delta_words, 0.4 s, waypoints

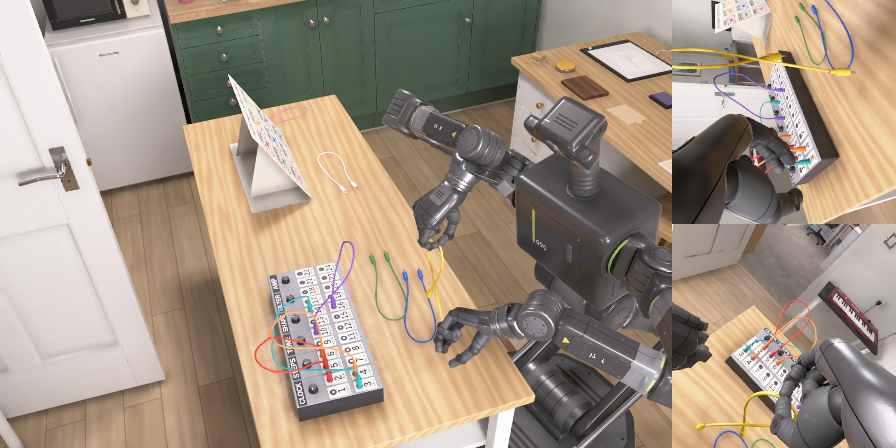R 148 882 996, 0 100 0, -88 0 -47, 0, tips 18 40 106, 19 52 108, 7 45 62, -10 43 56, -22 42 51. L 157 1025 836, -59 77 -26, 40 1 -92, 24, tips 15 -27 125, 23 -67 125, 6 -66 125, -10 -40 66, -21 -39 59. Base. Camera 1213, -4 63 78, 100 6 0

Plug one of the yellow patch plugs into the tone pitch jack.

R right 0 ccw 1 open 1t503520485i504481485m500499501r499499500l501500500 L right 0 tipaway 0 open 1t500500500i500499500m500499500r500500500l500500499 B500500500
